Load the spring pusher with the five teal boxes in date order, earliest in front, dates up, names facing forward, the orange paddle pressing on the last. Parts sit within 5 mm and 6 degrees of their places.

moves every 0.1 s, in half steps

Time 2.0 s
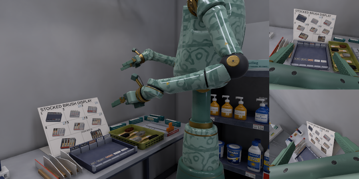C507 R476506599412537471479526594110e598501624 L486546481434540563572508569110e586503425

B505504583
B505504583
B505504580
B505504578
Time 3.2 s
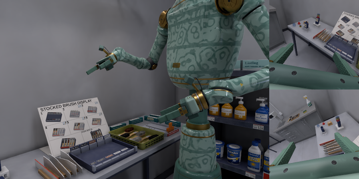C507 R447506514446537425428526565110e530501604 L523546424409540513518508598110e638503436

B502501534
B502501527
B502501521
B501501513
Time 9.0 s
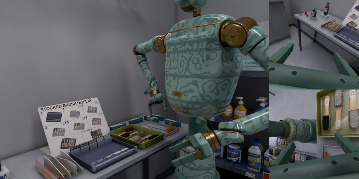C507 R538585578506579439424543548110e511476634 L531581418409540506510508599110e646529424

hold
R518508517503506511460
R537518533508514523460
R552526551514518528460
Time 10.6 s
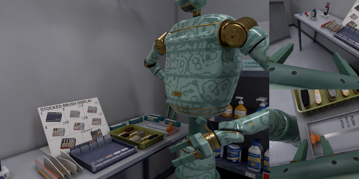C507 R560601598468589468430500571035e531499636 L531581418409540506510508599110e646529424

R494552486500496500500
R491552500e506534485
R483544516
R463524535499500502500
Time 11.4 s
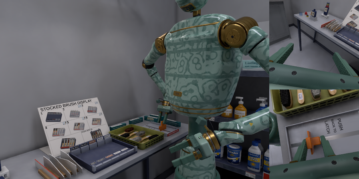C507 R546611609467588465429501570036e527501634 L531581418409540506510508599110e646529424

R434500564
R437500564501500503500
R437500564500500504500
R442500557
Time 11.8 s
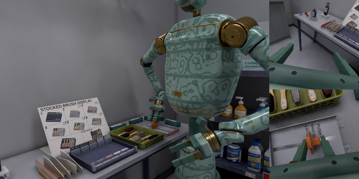C507 R533611622465587464429500570036e524497635 L531581418409540506510508599110e646529424

R452500547499500502500
R464500537
R474500527
R479500523
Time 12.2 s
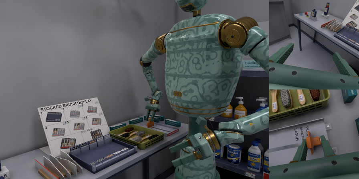C507 R525611630465586463429501570036e522497634 L531581418409540506510508599110e646529424

R480500521
R488500514
R497500505499500502500
R499498502
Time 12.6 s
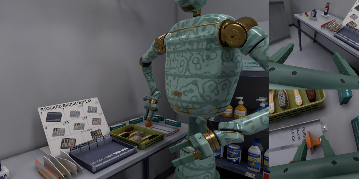C507 R523611633464586463429501570036e522497634 L531581418409540506510508599110e646529424

hold
R499496502
R500474500
R501448498
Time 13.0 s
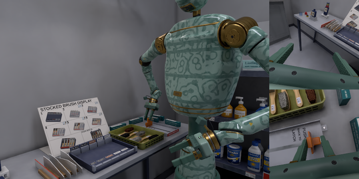C507 R523608633464586463429500570035e522495635 L531581418409540505510508599110e646529424

R489442494500502500500
R470452493
R440474493500502500500
R420492496500504500500
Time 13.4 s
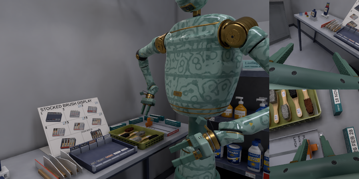C507 R514600631463586464430500571035e516485635 L531581418409540505510508599110e646529424

R424498498500504500500
R440498497500504500500
R467498498
hold
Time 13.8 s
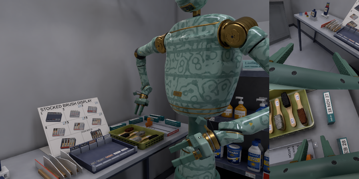C507 R503599631463586465432500573035e513482634 L531581418409540506510508599110e646529424

R500500500
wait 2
R500498500
Re496500500 L500498500e505510503
Re492500498 Le509520509
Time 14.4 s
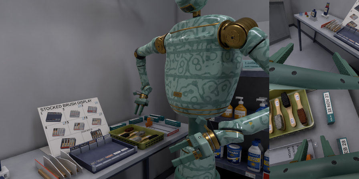C507 R503599631463586465432500573035e513482634 L531580418409540505510509599110e647529424

Re490502497 Le509528516
R500496500e490500497 Le510532519
Re488502496 L501498498e510538519
Re487504495 Le510540519
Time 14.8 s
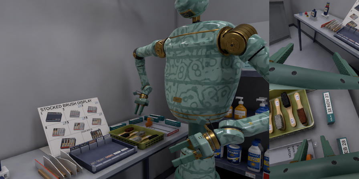C507 R503599631463586465432500573035e511483634 L531580418409540506510508599110e649536428

Re486504492 Le508540515
Re486506492 Le508540511
Re487506491 Le506540510
Re487508491 Le505538507
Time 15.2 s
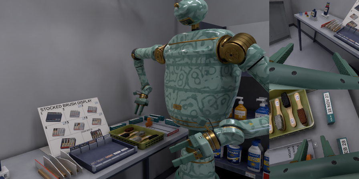C507 R503599631463586465432500573035e508484632 L531580418409540506510508599110e651545431

R500500500e487508491 L498500499e504534505
Re489508492 Le504530502
Re492506494 L500500500e502524501
Re494506494 Le502518501
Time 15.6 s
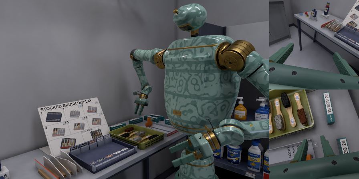C507 R503599631463586465432500573035e505485630 L531580418409540506510508599110e651552431

R501502498 L500500500
R500502500
hold
hold
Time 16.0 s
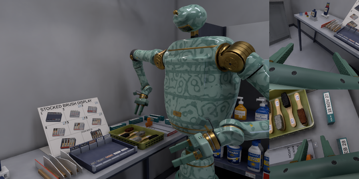C507 R503600631463586465432500573035e505485630 L531580418409540506510508599110e651553431

R467502498500502500500
R432506495500504500500
R403510496500504500500
R387516494500506500500
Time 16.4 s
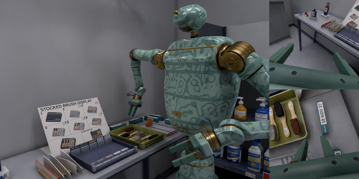C507 R487601630462586465433500575035e504484629 L531581418409540506510508599110e651553431

R396524492
R414530491502504501500
R440542489
R465546488
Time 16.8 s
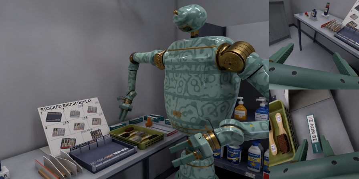C507 R470609628461586466435500576035e504491630 L531581418409540506510508599110e651553431

R485530494
R496510498
hold
hold
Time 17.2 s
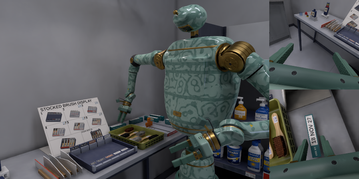C507 R469612628461586467435500576035e505495631 L531581418409540506510508599110e651553431

R494516490500500500515
R488534480
R484540478
R484536483
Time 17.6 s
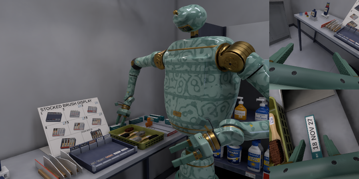C507 R466619624461586466435500576050e507501631 L531581418409540506510508599110e651553431

R490520490
hold
R500500500
hold
R500500500500500500460
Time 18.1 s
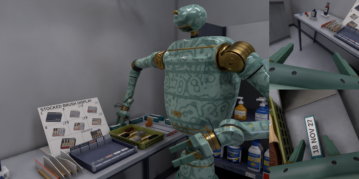C507 R466620623461586467435500576050e507504631 L531581418409540506510508599110e651553431

R500500500500500500460
R500500500500500500467
hold
R500494500
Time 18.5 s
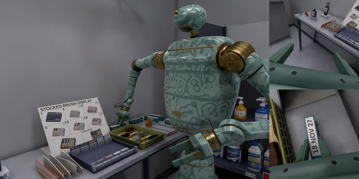C507 R465620623461586467435500576025e507504631 L531581418409540506510508599110e651553431

R502468501
R503440499499502502500
R509428496499510502500
R516430491500520500500
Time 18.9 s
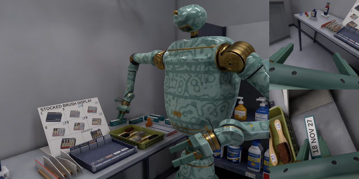C507 R466610623459585468438500579025e504493630 L531581418409540506510508599110e651553431

R531450485498536499500
R544476481497552501500
R552492480499560502500
R553498481500562500500
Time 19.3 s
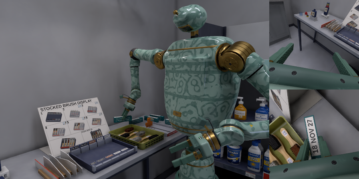C507 R476603619449585487475500597025e504483629 L531581418409540506510508599110e651553431

R553502481500562500500
R555502482500564500500
R557500483500564500500
R558500481500562500500
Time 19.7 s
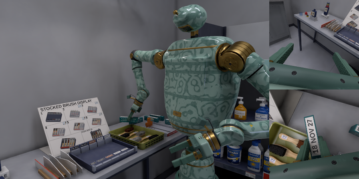C507 R487603615449585508516501599025e505487630 L531581418409540506510508599110e651553431

R558502481500562500500
R558502481500562500500
R560500480500562500500
R560500480500562500500
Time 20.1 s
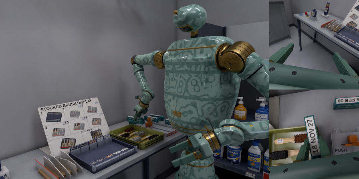C507 R502603610460586532564501577025e507496631 L531581418409540506510508599110e651553431

R556500480500560500500
R554502479500556500500
R545500483500546500500
R533500488501534498500
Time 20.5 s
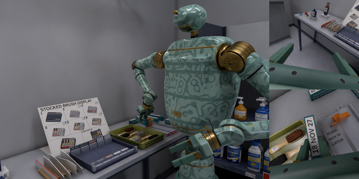C507 R512603606475586545588501548025e508506631 L531581418409540506510508599110e651553431

R520500492501518498500
R506500497500506500500
hold
hold
R499500502 L500502500
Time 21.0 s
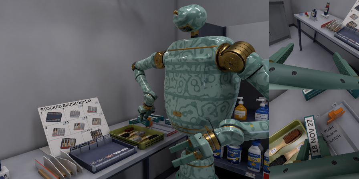C507 R514603605478586546590500543025e508508631 L531581418409540506510508599110e651553431

hold
R502502501e504500500 Le500488500
Re507500499 Le498476499
R500500500e510496498 Le497468496
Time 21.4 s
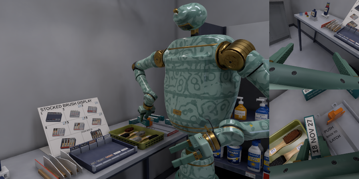C507 R514603605478586546590500543025e508508631 L530581418409540506510508599110e651550431

Re508496498 Le496466495
Re509494496 Le496466495
Re509494496 L502500501e497468494
R500498500e508492498 Le497470494
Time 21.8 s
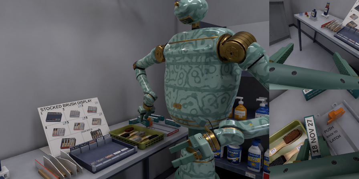C507 R514603605478586546590500543025e510506630 L530581418409540506510508599110e650543430

Re506492497 L500498500e497476494
R502496501 L500498500e497484494
R501498498 Le499492497
hold
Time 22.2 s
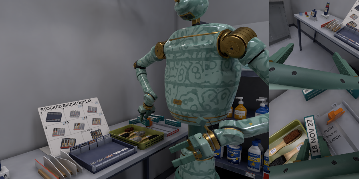C507 R514603605478586546590500543025e511505630 L531581418409540506510508599110e649539429

hold
hold
R521498500500516500500
R547500498500536500500
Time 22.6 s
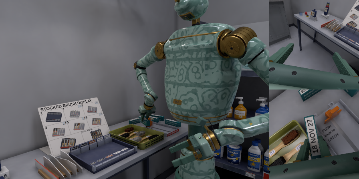C507 R517603605482586548594500535025e512506630 L531581418409540506510508599110e649539429

R565500496502550501500
R576500493502558501500
R582500491500562500500
R584502491498562499500
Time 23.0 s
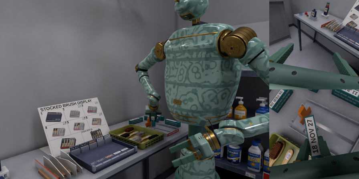C507 R534603603504586551600501491025e514511629 L531581418409540506510508599110e649539429

R584502491500564500500
R584502488500564500500
R581502489498562499500
R575504490498558499500
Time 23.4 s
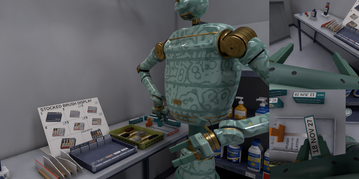C507 R552604601527586544585501447025e517512630 L531581418409540506510508599110e649539429

R559504491501548498500
R545502492501536498500
R525500495498518499500
hold
